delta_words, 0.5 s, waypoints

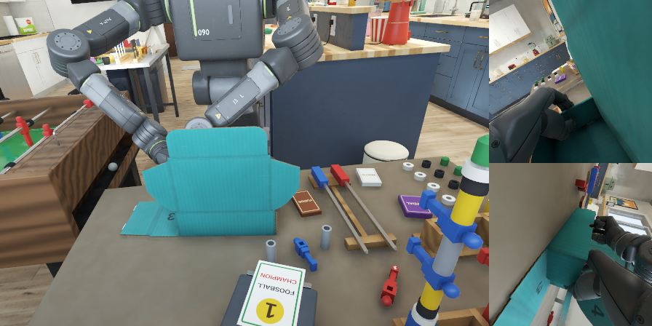R -167 400 541, -3 47 -88, 100 -1 -4, 0, tips 16 43 123, 27 54 126, 4 35 115, -10 43 56, -22 41 51. L 38 403 545, 27 93 -24, -96 29 4, 4, tips 16 -43 121, 24 -62 125, 7 -61 125, -10 -44 56, -22 -42 51. Base. Camera 450, -3 48 87, 100 5 0

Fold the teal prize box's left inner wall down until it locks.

R up 3 away 2 tipaway 1 tipleft 1t504531483i491480490m501503502r500500500l501499501 L right 1 down 15 tipleft 1 close 4t501491497i499509497m500507497r500500500l501501500
